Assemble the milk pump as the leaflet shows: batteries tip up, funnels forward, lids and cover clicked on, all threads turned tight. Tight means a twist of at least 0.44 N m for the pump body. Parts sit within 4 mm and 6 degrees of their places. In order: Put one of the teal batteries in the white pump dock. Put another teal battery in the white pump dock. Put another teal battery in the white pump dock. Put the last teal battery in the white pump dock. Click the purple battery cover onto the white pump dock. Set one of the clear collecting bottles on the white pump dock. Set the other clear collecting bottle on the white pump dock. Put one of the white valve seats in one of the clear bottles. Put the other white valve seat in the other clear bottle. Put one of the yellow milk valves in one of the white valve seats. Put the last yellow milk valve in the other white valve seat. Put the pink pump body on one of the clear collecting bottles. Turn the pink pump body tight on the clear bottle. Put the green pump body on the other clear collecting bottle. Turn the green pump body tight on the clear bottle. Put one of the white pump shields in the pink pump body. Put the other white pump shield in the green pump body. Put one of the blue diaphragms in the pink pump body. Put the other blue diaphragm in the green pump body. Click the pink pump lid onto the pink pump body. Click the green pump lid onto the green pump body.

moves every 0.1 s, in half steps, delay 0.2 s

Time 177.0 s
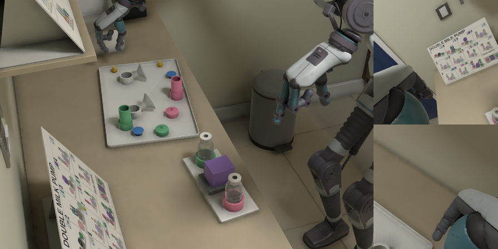C540 R424776697500600500403500474011t521535653i523580654m509554593e539704775 L561701506500600500586500550083t522514652i522374654m508446593e661719477

R498560500
R500566500e486504488
R500562500
R500544500
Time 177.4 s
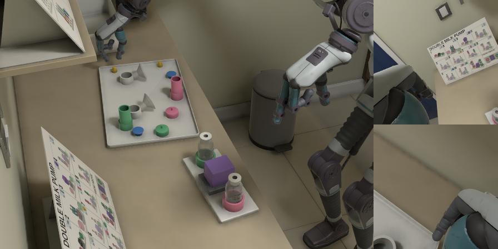C540 R424788697500600500403500474011t521535653i523580654m509554593e537705774 L560701506500600500586500550083t522514652i522374654m508446593e661719477

R502528500
R500510500
hold
hold
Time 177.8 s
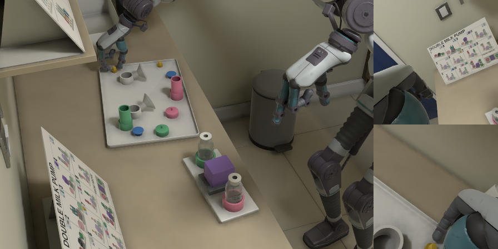C540 R424795697500600500403500474011t521535653i523580654m509554593e536706773 L560701506500600500586500550083t522514652i522374654m508446593e661719477

hold
Rt500505500i500498501 Lt500497501i500504501
Rt500507500i500497501 Lt500494501i500507500
Ri500496500 Lt500490501i500509500
Rt500505500i501493500 Lt500489501i500508499
Rt500505500i501494500 Lt499489500i499508499
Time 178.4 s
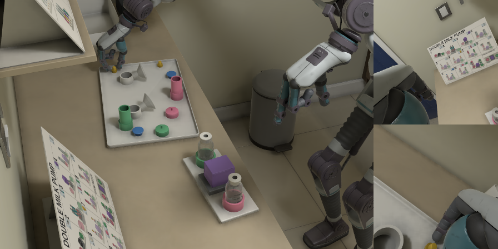C540 R424795697500600500403500474006t521540654i523578655m509554593e536706773 L560701506500600500586500550075t522509653i522381656m508446593e661719477

Rt500501500i500497500 Lt499490500i499510500
Rt500504498i500496498 Lt500489500i500511500
Rt501508497i501493497m500500496 Lt500489500i500511500
Rt501510497i501491497 Lt500489500i500511500
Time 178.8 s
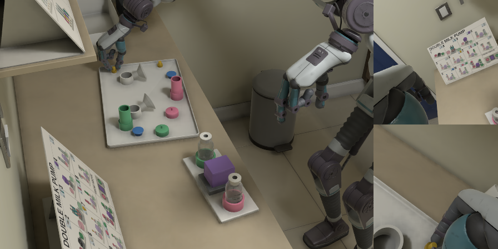C540 R424795697500600500403500474000t521543654i524574656m509554593e536706773 L561701505500600500586500550056t521496653i521393655m508446593e661719477

Rm500500496 Lt500490500i500511500
Rm500500496 Lt500490500i501511500
Rm500500496 Lt500491500i500506500
Rm500500496 Lt500490500i500505500
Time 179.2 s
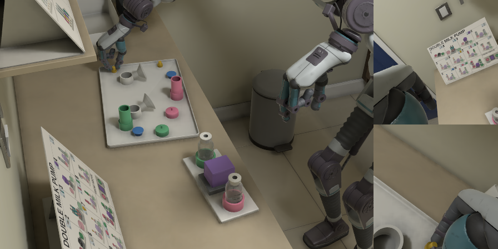C540 R424795697500600500403500474000t521545653i524573655m509554588e536706773 L560701505500600500586500550036t521483653i522407655m508446593e661719477

Rm500500496 Lt500499500i500501500
Lt501499499i501506499m500499499
Rm500500496 Lt500499500i500501500m500499500
Lt500495500i500502500
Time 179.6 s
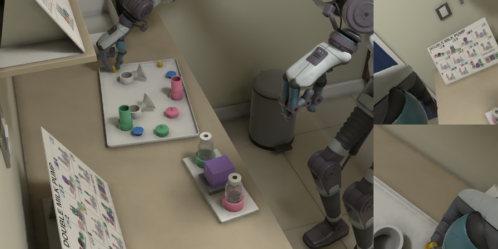C540 R424795697500600500403500474000t521545653i524573655m509555583e536706773 L560701505500600500586500550025t521475653i522412655m508446593e661719477

hold
Rm500501498 Lt500499500
Lt500496499i500505499m500500499
Lt500499500i499500500m500500501
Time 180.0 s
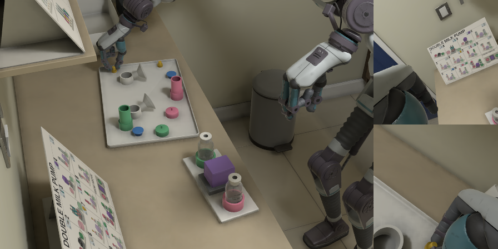C540 R424795697500600500403500474000t521545653i524573655m509555580e536706773 L560701505500600500586500550021t521471653i523414655m508445593e661719477

Lt500496500i500503500m500500499
R502488496 L498490502500504502500t500500501i500499501m500500501e508490498
R506468490500500498500 L496474506500508506500e508478498
R514452470500498492500 L494476516498522516500t500501500i500499500
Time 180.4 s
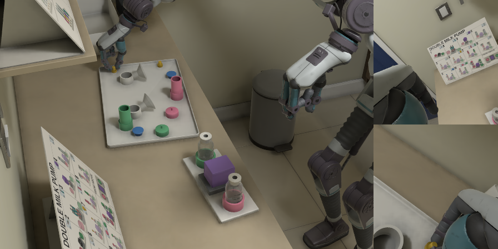C540 R424794696500600500403500474000t521545653i524573655m509556579e536706773 L560701506500600500587500549017t522468653i523416655m508446592e662718477

R528448442500494486500 L488500528496540528500
R538452420500492482500 L484522534494550536500
R542458410500492478500 L482532534490554538500
R542462410500492478500 L482536536488554538500
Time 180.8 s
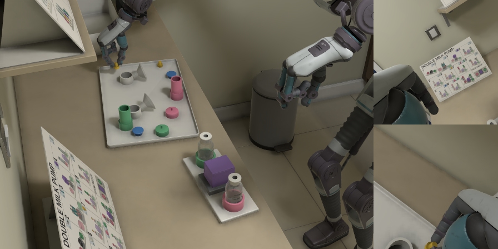C540 R430784686508600500405508471000t521545653i524573655m509556579e534704770 L557699511482598499595517525018t521469653i523415655m508446593e671722477

R542466410500492478500e464482458 L480540540484552540500
R544468412498492476500e462480454 L480542540480552540500e572548518
R544466410498492476500e464482452 L480542538476550540500
R542466410498492478500e464486450 L480540536472548540500
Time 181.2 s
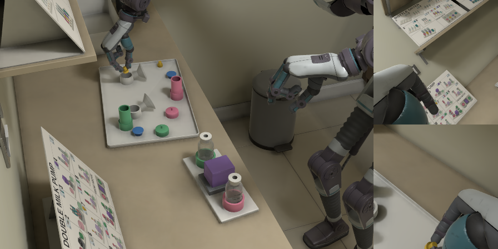C540 R440776666525597500409523465000t521545653i524573655m509556579e527701762 L551707520456590499589544484018t521469653i523415655m508446593e686733480

R542470410498492478500e462486444 L478544538470546538500
R542468410496492478500e466486446 L476544538468542538500
R540466410496492478500e466486442 L476542538464540540500
R542472412496494476500e466488438 L478544540460538538500
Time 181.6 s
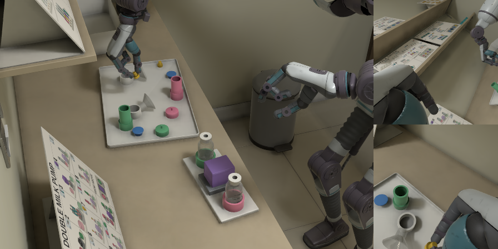C540 R450769646539592500416536459000t521545653i524573655m509556579e519698751 L546715528432573499562557446018t521469653i523415655m508446593e692744484

R544470412496494478500 L476544538458534538500
R544468412494492478500 L476544538454530538500
R544472412494492478500 L476546538452526538500
R542468410494494478500e472490432 L476542538450524538500
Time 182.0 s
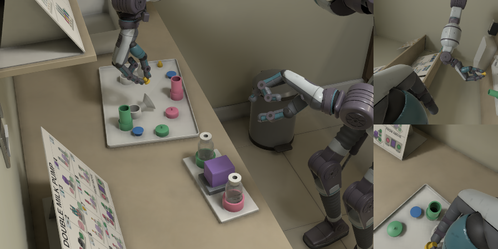C540 R461762627554584500426548453000t521545653i524573655m509556579e512696738 L540724536414550500528548417018t521469653i523415655m508446593e689759490

R542470410496494478500 L476542538448520536500
R544468410494494478500 L474542536448516536500
R544468412494494478500 L474542538446512538500
R542472414494494478500e482502432 L474544540446508538500
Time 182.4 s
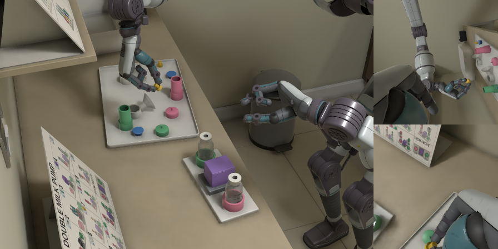C540 R471755607567574500437557448000t521545653i524573655m509556579e507695723 L534732544403524500504517402018t521469653i523415655m508446593e682773498

R544472412492496478500e484500432 L474542538444504536500
R544470410492496478500e486504430 L474542538444500536500
R544470410494496480500e488508428 L474542538446496536500e498524522
R544472412494496480500e490510428 L474542538446492536500e500520518
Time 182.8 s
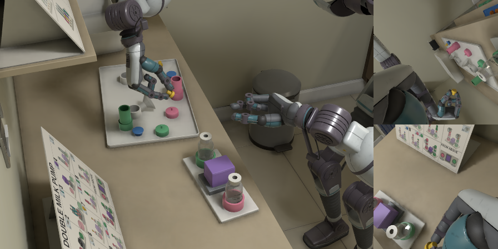C540 R481748588578562500449564442000t521545653i524573655m509556579e503695708 L528740553400495500501476403018t521469653i523415655m508446593e679781504

R542472416492496480500e492512430 L472540536446490538500
R536478428494496482500e496512440 L468540536448486536500
R528480444494498486500e498510456 L464536536452482534500
R518488464496500490500e500508474 L462524530462484528500
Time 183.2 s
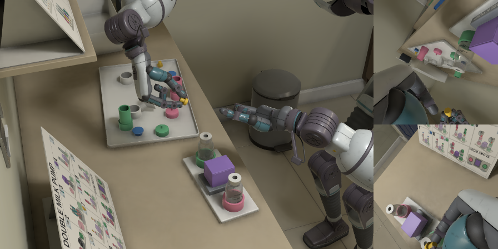C540 R491741570586550501461568438000t521545653i524573655m509556579e501698692 L522748561405468500519443420018t521469653i523415655m508446593e678788510

R508496486e500502488 L460508520476488518500
L468496510488492508500
L484496504496496502500
hold
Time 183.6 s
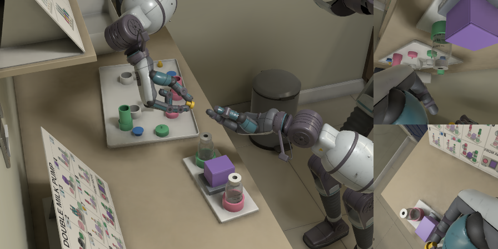C540 R493739566588547500464568437000t521545653i524573655m509556579e501698689 L514750566411454501535432436018t521469653i523415655m508446593e671797520

hold
hold
hold
L482496500500498498500
